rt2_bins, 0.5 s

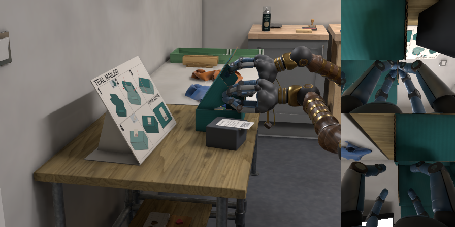R 738 -317 138, 93 1 -38, 26 71 65, 94, tips 0 -57 179, 57 0 179, 0 57 179, -57 0 179. L 737 -79 137, 100 -1 -5, -3 71 -70, 2, tips 0 11 178, 11 -1 178, 1 -11 178, -11 0 177. Base. Camera 556 1637 600, 21 -93 -29, -98 -22 -2

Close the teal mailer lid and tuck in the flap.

0 93 127 169 128 153 128 132 128 128 128 128 128 128 128 128 128 128 128 128 128 128 128 128 128 128 255 128 128 128 128 129 128 128 128 128 128 127 128 128 128 128
